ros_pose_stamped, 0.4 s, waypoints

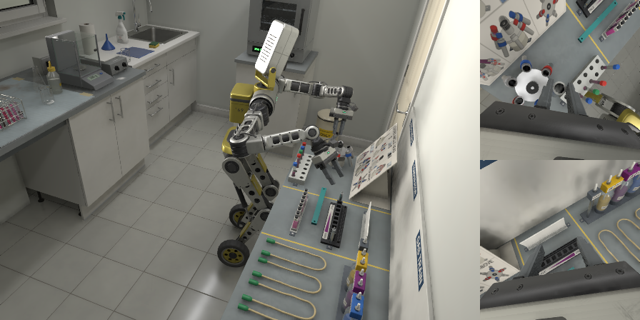R 419 -546 1050, 61 -35 -71, -50 -87 0, 64. L 452 -39 995, -3 -42 -91, -91 -36 20, 25. Base. Camera 210 -1793 1886, -12 83 -55, 98 18 6
right_pose: {position: {x: 0.4192, y: -0.5462, z: 1.0498}, orientation: {x: 0.893, y: -0.237, z: 0.369, w: 0.099}}
right_gripper: {position: 0.0641}
left_pose: {position: {x: 0.4520, y: -0.0385, z: 0.9948}, orientation: {x: 0.817, y: -0.533, z: 0.104, w: 0.191}}
left_gripper: {position: 0.0253}
base: {forward: 0.0000, left: 0.0000, turn_left: 0.000}

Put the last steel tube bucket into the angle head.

right_pose: {position: {x: 0.4190, y: -0.5461, z: 1.0500}, orientation: {x: 0.893, y: -0.237, z: 0.369, w: 0.099}}
left_pose: {position: {x: 0.4778, y: 0.0072, z: 0.9678}, orientation: {x: 0.853, y: -0.490, z: 0.070, w: 0.164}}
left_gripper: {position: 0.0173}
base: {forward: -0.0001, left: 0.0000, turn_left: 0.000}
